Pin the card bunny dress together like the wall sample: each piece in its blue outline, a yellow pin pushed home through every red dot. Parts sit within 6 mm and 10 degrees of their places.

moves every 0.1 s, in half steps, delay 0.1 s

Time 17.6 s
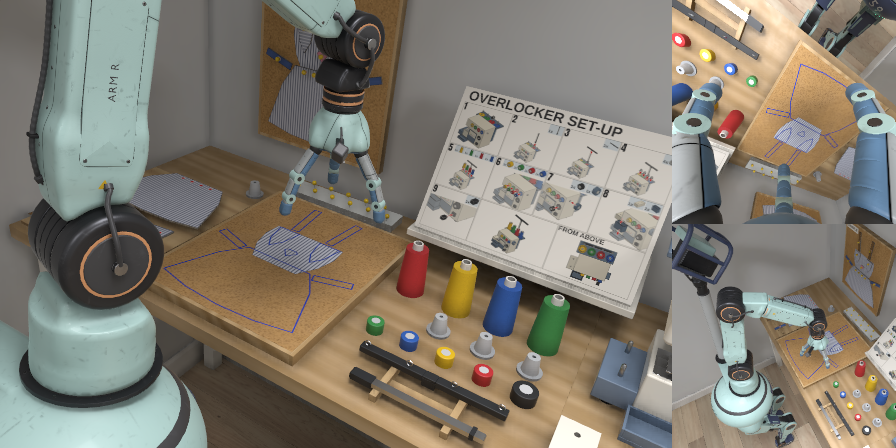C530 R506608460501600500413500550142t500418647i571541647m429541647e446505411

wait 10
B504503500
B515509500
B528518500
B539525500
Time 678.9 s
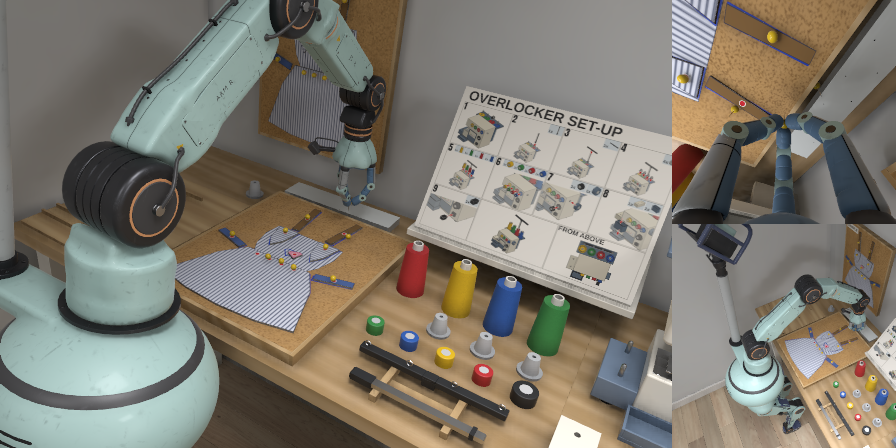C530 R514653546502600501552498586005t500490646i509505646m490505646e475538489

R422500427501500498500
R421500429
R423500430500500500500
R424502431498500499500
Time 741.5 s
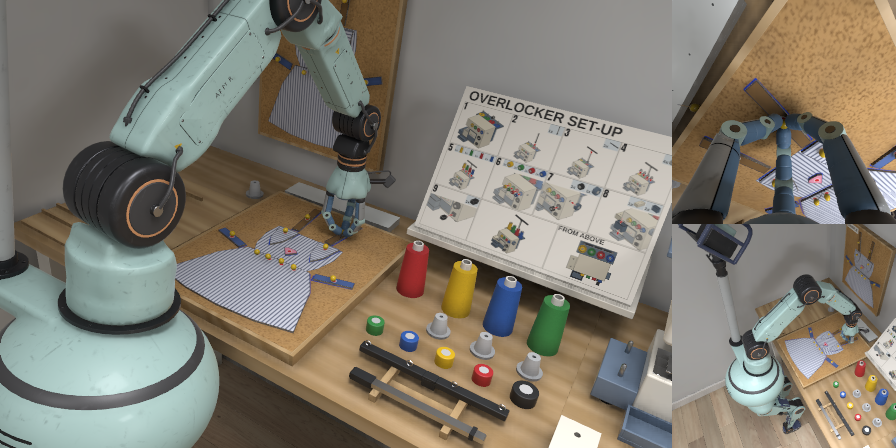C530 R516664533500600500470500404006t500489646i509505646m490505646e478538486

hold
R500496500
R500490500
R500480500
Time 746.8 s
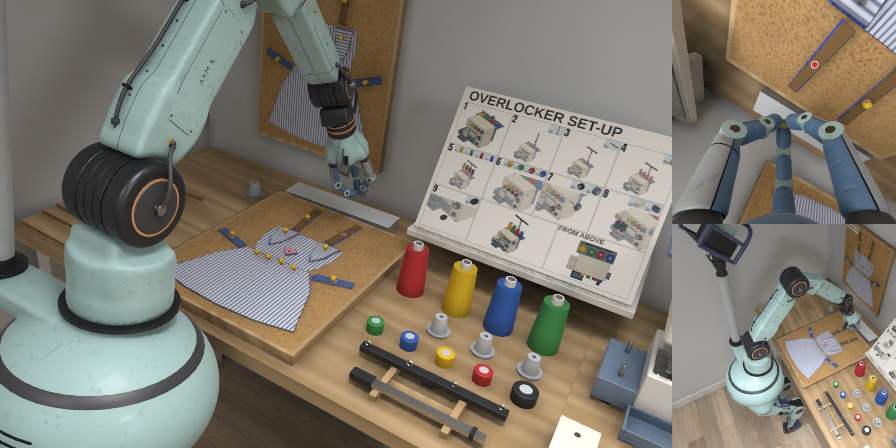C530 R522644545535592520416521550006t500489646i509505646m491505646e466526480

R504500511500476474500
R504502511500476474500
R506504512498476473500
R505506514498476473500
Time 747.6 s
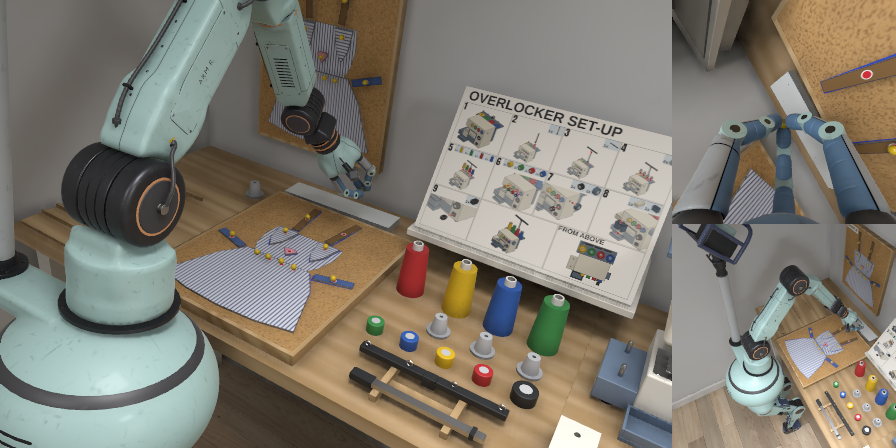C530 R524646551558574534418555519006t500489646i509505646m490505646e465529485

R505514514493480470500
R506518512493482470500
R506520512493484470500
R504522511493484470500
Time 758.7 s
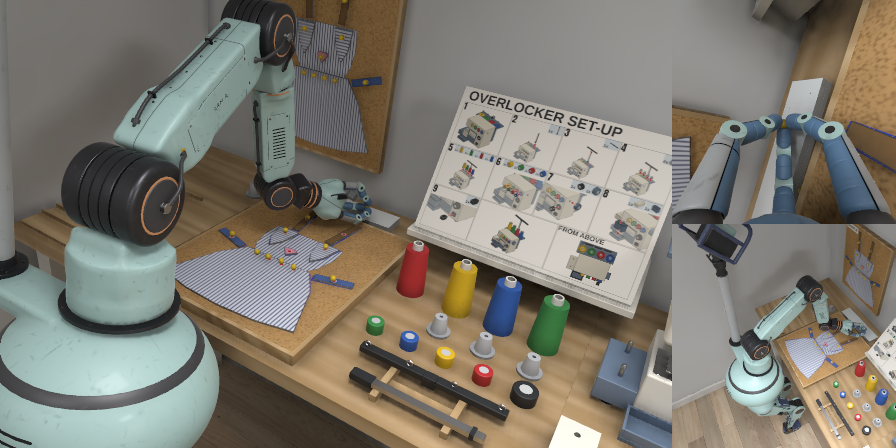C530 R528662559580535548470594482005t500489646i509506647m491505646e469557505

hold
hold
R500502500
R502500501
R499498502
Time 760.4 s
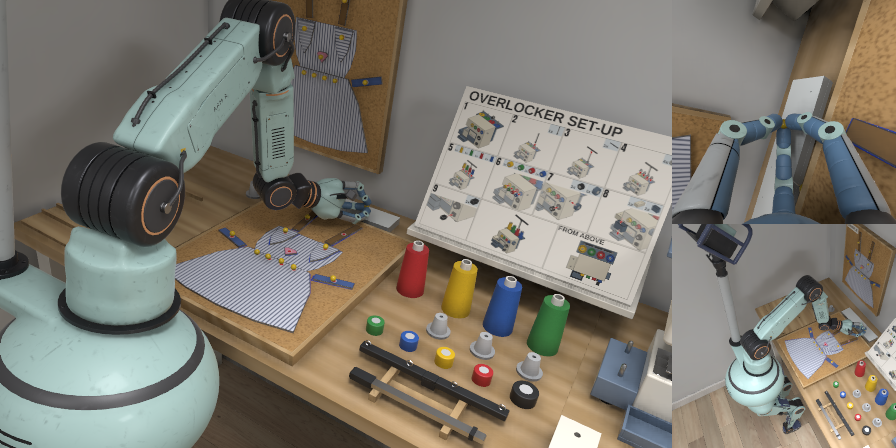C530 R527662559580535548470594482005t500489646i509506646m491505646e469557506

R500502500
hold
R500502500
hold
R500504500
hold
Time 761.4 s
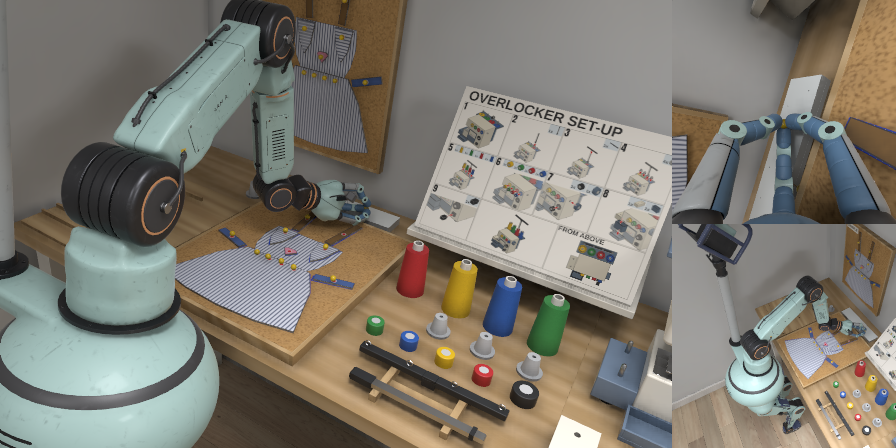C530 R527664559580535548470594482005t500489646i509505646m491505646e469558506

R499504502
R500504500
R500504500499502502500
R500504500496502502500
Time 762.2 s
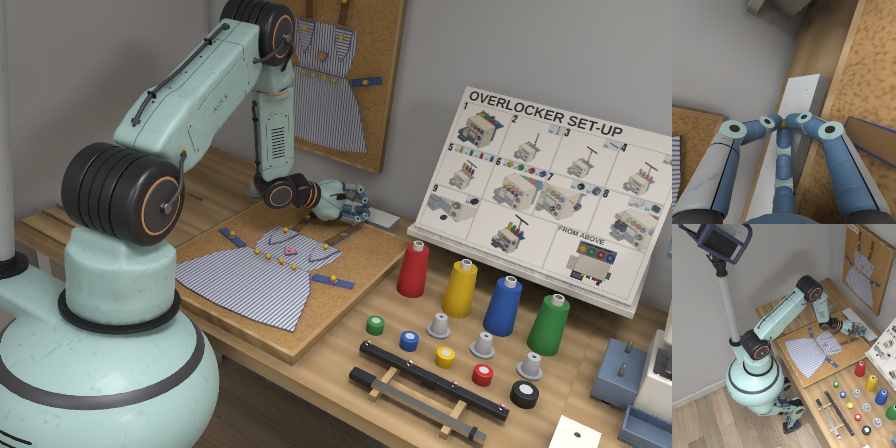C530 R527664560580539546468592478005t500489646i509505646m491505646e468557506

R500500500497500500500
R500502500t501506497i491496495m508495495
R500504500
R500504500
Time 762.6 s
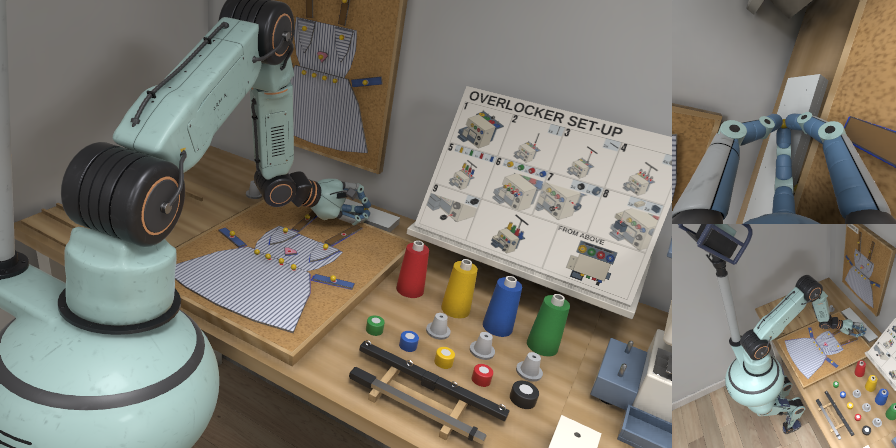C530 R527664559580540545468592476005t500489646i509505646m491505646e468557506

R500504500
R500504500
hold
R500502500
hold
hold
R500500500
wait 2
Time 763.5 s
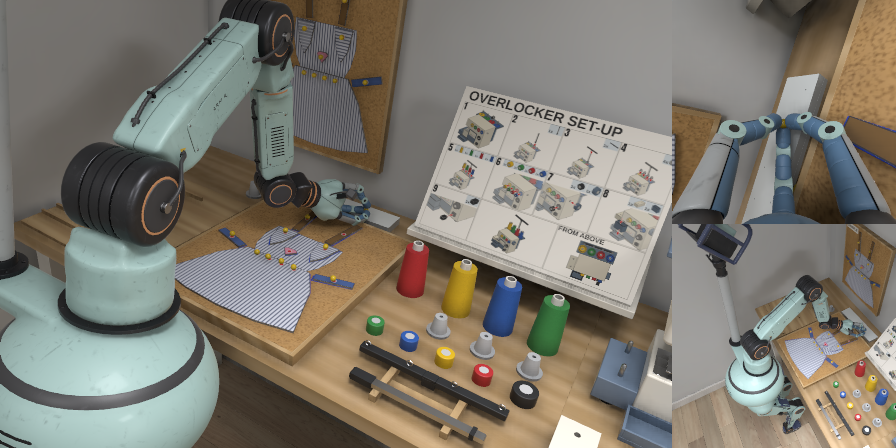C530 R527664559580540545468592476005t500489646i509505646m491504646e468557506

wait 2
R500500500t501506497i492497496m508497496
R500498500t500503499i496499498m503499498
Rt500499500i501500500m499500500
R498498499t500497500i502501500m498501500
R492492497t500495500i504502500m496502500
R486484492t500493500i506504500m494504500
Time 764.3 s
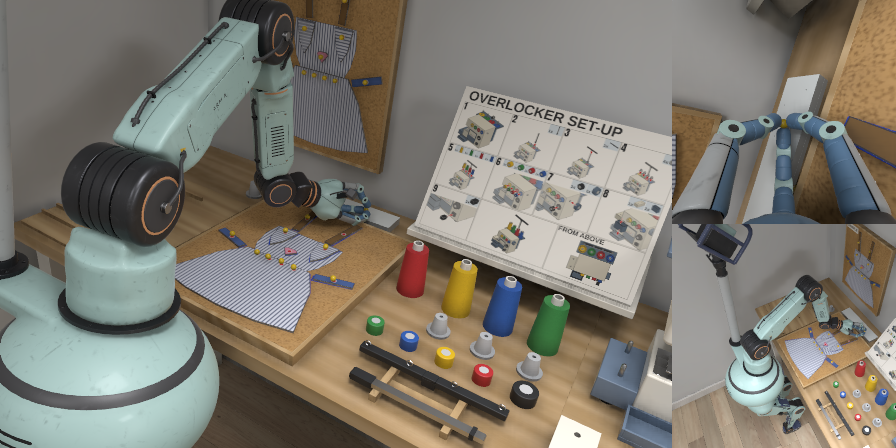C530 R527664559580540545468592476009t500487646i511506647m489506646e468556506

R480468490t500495500
R480454490t500499500i502501500m499501500
R485448491505504506500
R489450494509508515500m501500500
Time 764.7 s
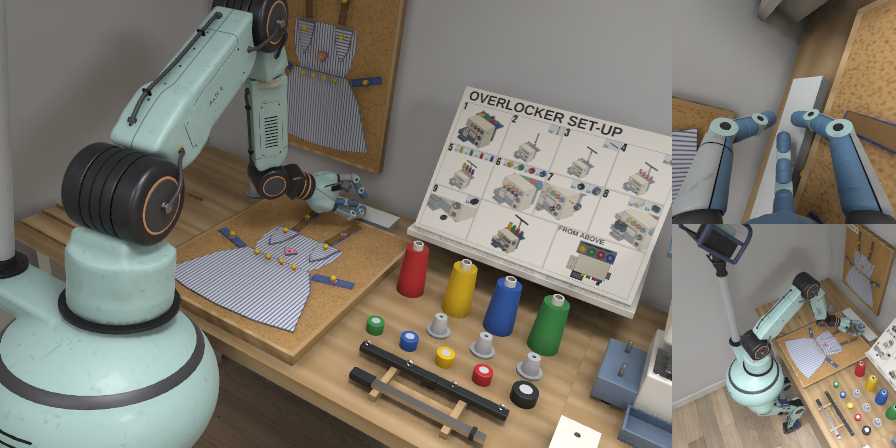C530 R523656557580540545467592477020t500482646i515509647m484509646e464547502

R495470496514512521500
R500490500519514525500
R503500502518516526500
R505502504518516526500
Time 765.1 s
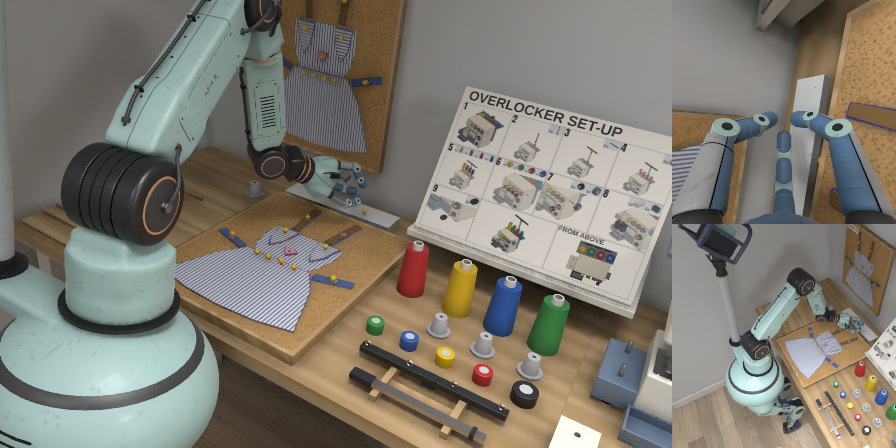C530 R522651557577547543451587491018t500483646i515509646m485509646e463540497

R506502502518516526500
R504502501518518526500
R504502501516520528500
R503502502516520528500
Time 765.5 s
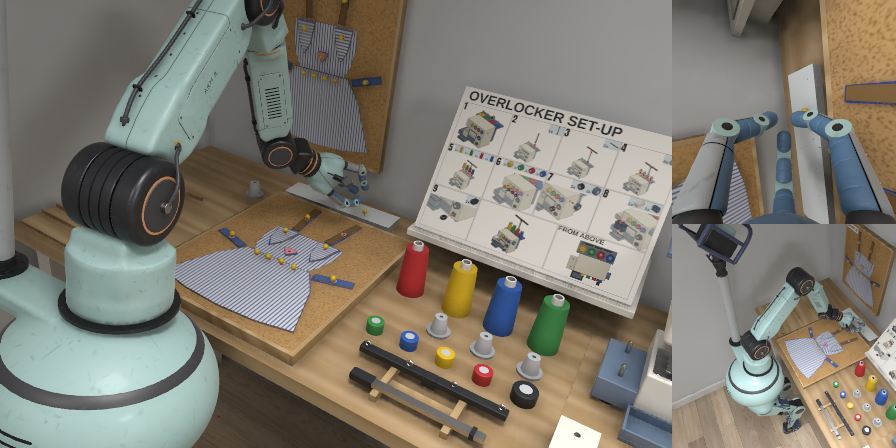C530 R523652557572557540435576509018t500483646i515509646m485509646e464538495

R503502502516520525500
R504502501516520525500
R506502502516522525500
R506502502514522524500
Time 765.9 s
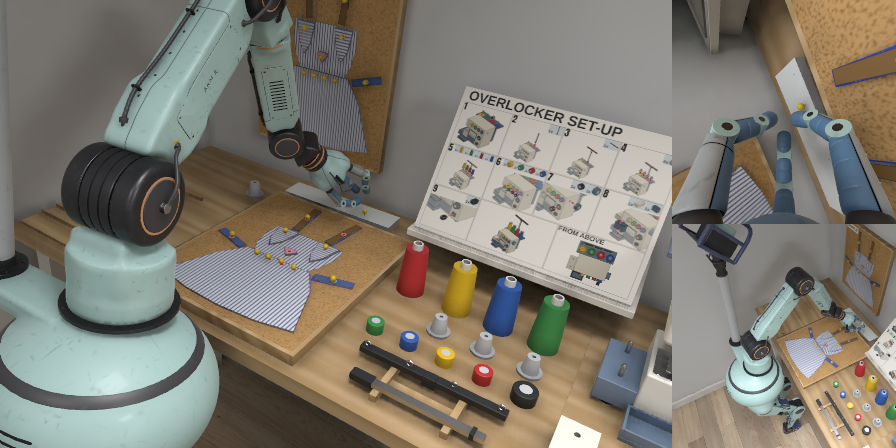C530 R523652557566566537425559529018t500483646i515509646m485509646e465536493

R503502502512522524500
R503502502512524524500
R504502501512524524500
R504502501513524523500
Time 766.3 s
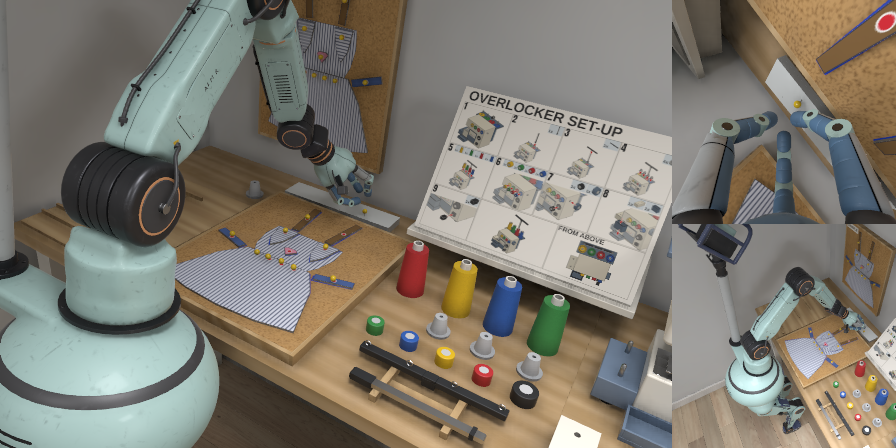C530 R524653558559574533422541548018t500483646i515509646m485509646e466536491

R504502501513526523500
R503502502510526523500
R503502502510526523500
R503502502510526523500
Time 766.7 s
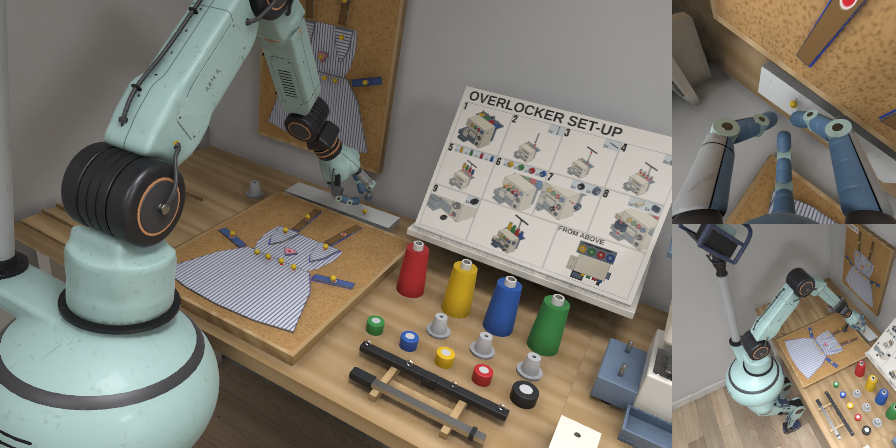C530 R525654558552581529428523565018t500483646i515509646m485509646e468536491

R504502501509528522500
R504504501509528522500
R503504502507528520500
R503502502507530520500
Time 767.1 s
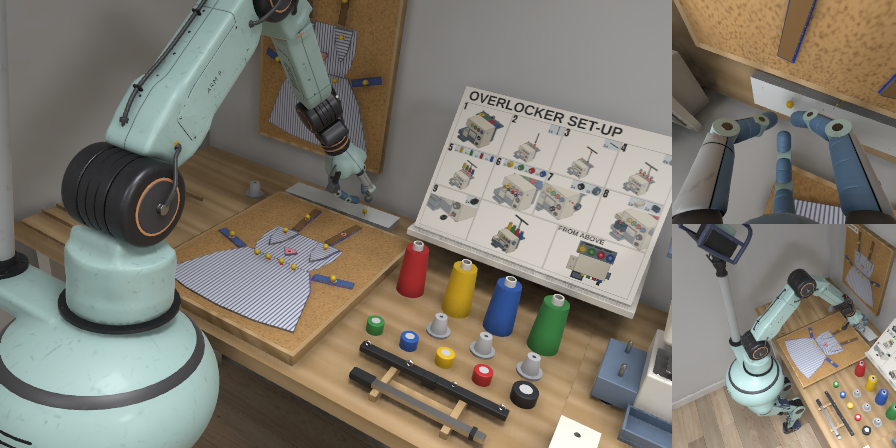C530 R526654558544586525440507580018t500483646i515509646m485509646e470537491

R504502501507530520500
R504502501507530520500
R503502502504530521500
R503504502503532520500
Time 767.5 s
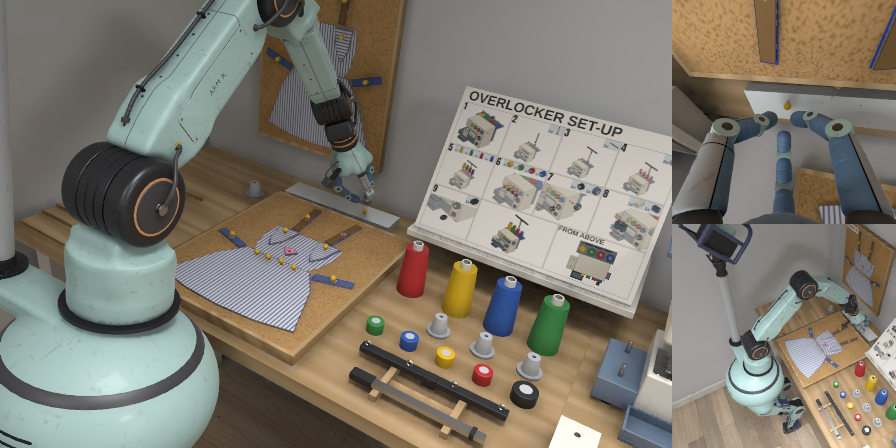C530 R526655559535591520460495591018t500483646i515509646m485509646e472539491

R503504502504532518500
R503502502504530518500
R503502502502532517500
R503504502501532518500
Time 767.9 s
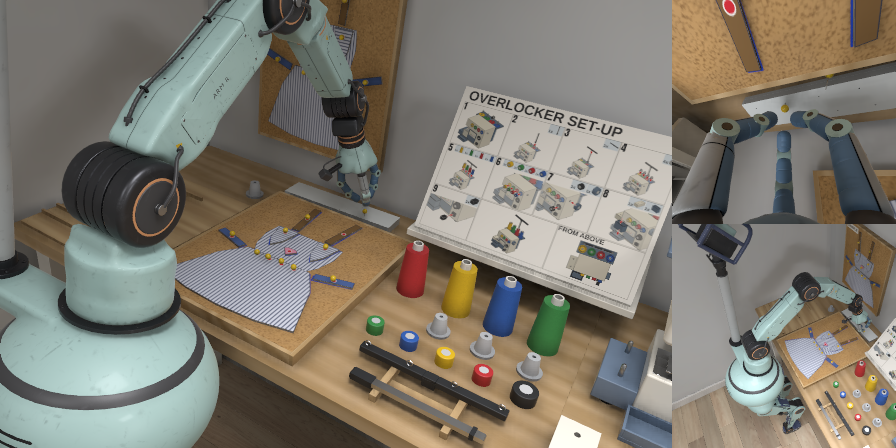C530 R527655559526595515484489598018t500483646i515509646m485509646e475542492

R503504502499532517500
R506502502499532517500
R506502502499532514500
R506502502499532514500
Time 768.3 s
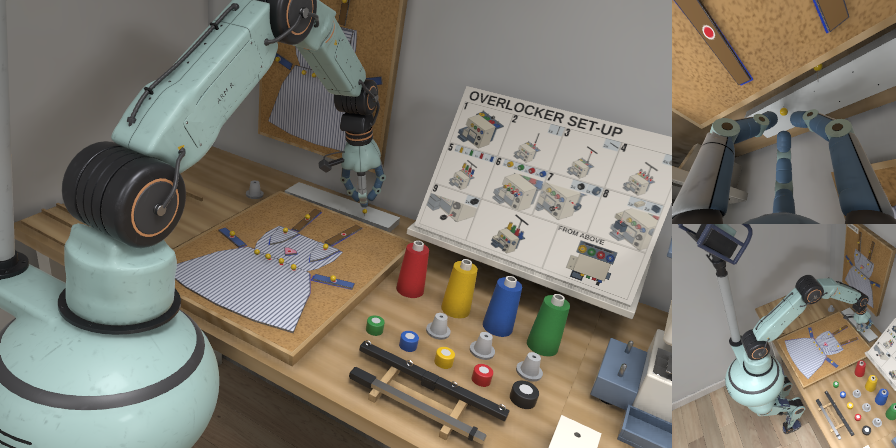C530 R528656559516598509510489599018t500483646i515509646m485509646e478546494

R503504502496532515500
R503502502496532515500
R505502504496534515500
R506502502495532514500
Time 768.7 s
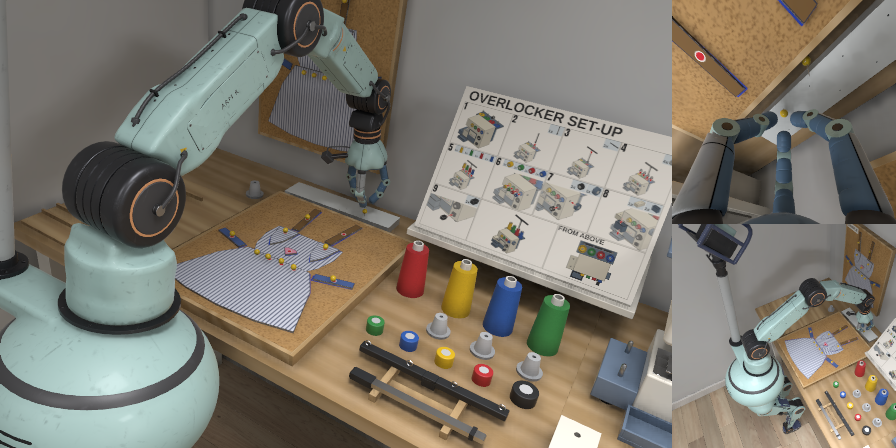C530 R528657560507600504535494594018t500483646i515509646m485509646e481551496

R504504501494526511500
R503502502497520508500
R502502501499512504500
hold
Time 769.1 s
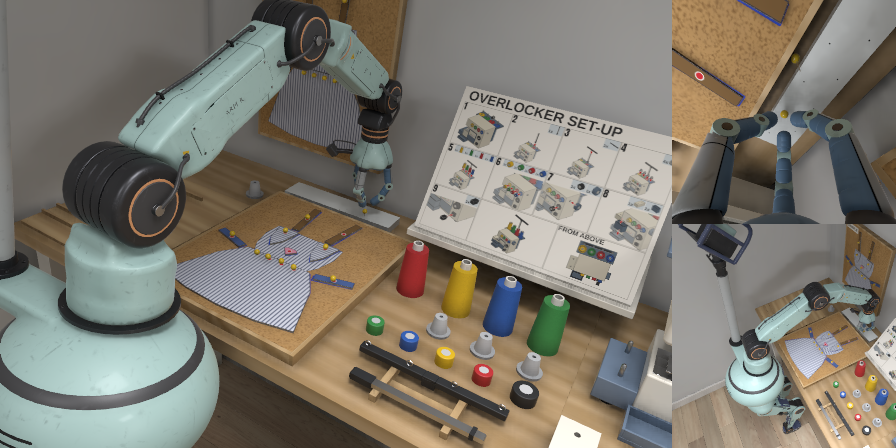C530 R529657560500600500552500586018t500483646i515509646m485509646e483556497

hold
R500512500
R500522500
R502528501
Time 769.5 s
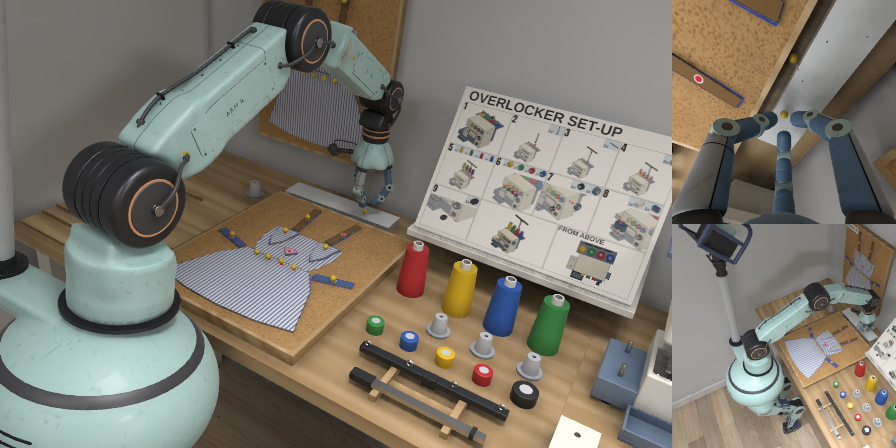C530 R529659560500600500552500585018t500483646i515509646m485509646e484557497

R502524501
R500514500
R501504498498500499500
hold
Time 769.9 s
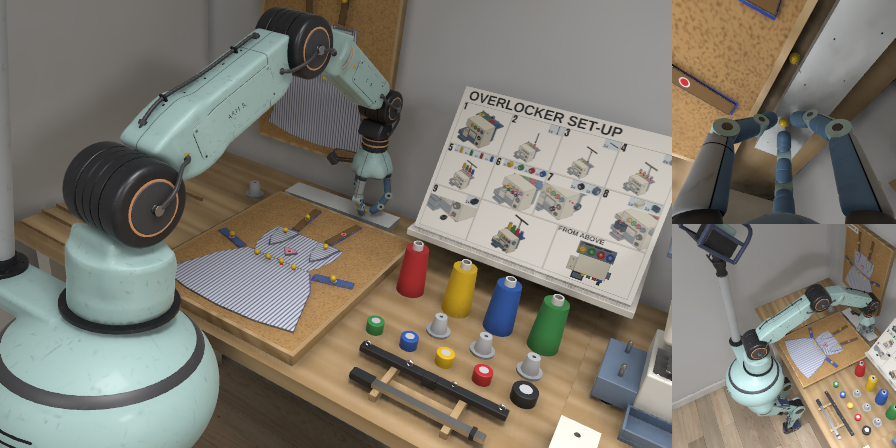C530 R529663560500600500552500585018t500483646i515509646m485509646e484559498

R500500500
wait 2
Rt500504500i496498500m504498500
hold
Ri496498500m504498500
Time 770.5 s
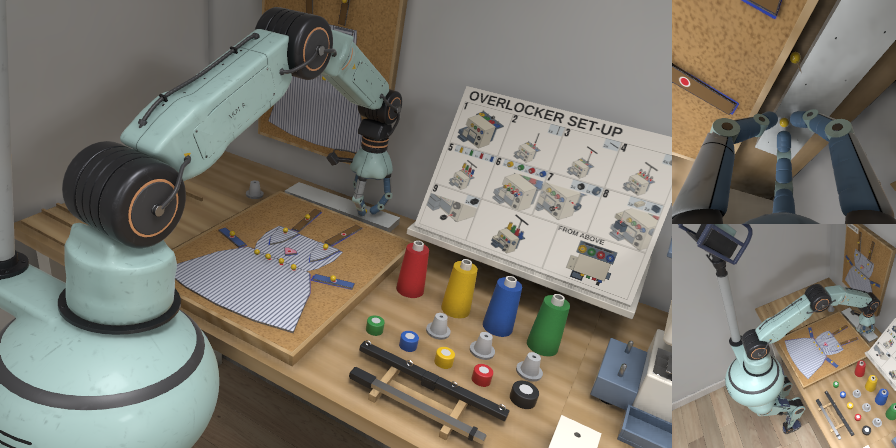C530 R529663560500600500552500585015t500485646i513508647m486508646e484559498

Rt500504500i496497500m504498500
Ri496497500m504498500
Rt500504500i496497500m504498500
Rt500501500i498499499m502499499
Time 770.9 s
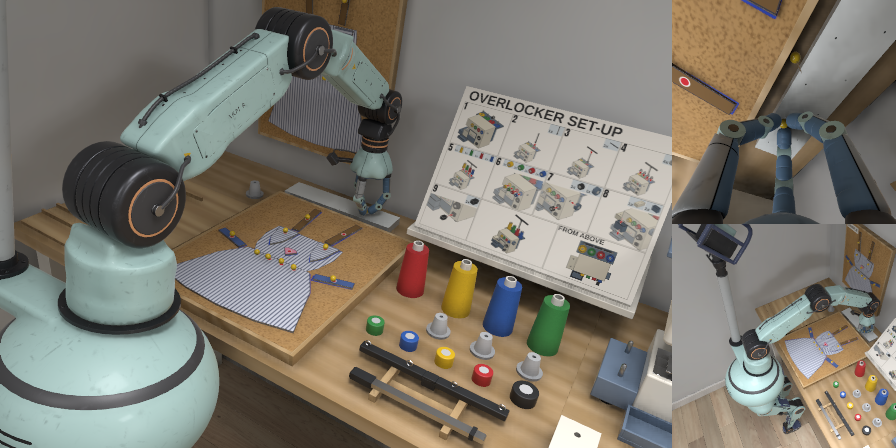C530 R529663560500600500552500585007t500488646i510506647m490506647e484559498

Rt500504498i494497496m505497496
Rt500505497i492496495m507495495
Rt500506497i491495495m508495496
hold
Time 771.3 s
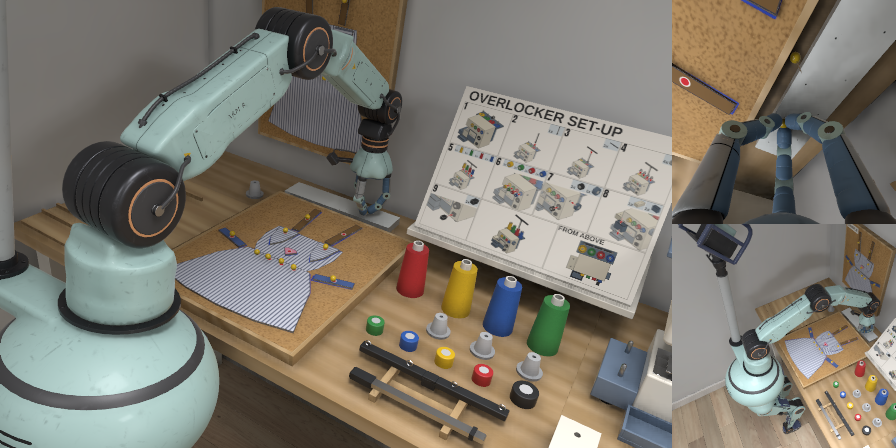C530 R529663560500600500552500585005t500489646i509505646m491505646e484559498

hold
Ri492496496
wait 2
Rt500503499i496498498m503498498
Rt500500499i500500499m501500500
Rt500498500i502501500m498501500
